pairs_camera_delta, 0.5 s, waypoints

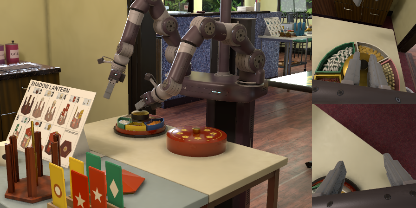R -226 -47 2158, -38 90 20, -2 -22 97, 76. L -68 9 2019, -59 36 72, 73 -15 67, 19. Base. Camera 583, 0 -97 -23

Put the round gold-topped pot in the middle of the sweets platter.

R: position x=+0 y=+0 z=+0 | L: position x=+1 y=+11 z=+1 rotation rx=-0.7 ry=+0.0 rz=-0.1 grip=-10
